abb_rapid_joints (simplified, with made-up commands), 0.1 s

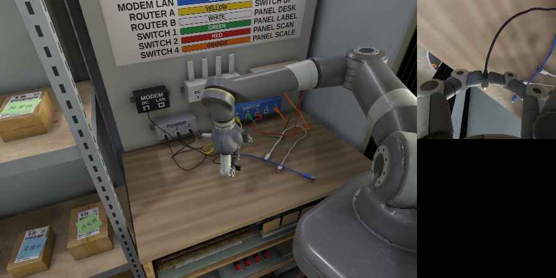R joints 52 87 85 120 -127 115 85, 493 28 124, -6 -15 -99, 58 -81 9, 5, tips 0 -17 157, 30 126 155, 0 12 159, -30 127 155. Torso joints 879. Base. Camera 2 438 711, 68 -44 -59, -56 -82 -4
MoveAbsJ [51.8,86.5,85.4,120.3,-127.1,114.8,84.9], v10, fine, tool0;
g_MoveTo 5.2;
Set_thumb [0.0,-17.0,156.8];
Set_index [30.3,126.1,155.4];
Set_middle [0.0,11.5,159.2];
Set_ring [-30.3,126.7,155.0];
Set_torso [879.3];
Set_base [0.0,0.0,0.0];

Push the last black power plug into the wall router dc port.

MoveAbsJ [50.6,82.5,86.2,119.4,-124.5,112.5,69.9], v200, fine, tool0;
g_MoveTo 0.0;
Set_thumb [0.0,1.6,145.3];
Set_index [30.3,125.7,155.7];
Set_middle [0.0,-18.5,137.4];
Set_torso [882.3];
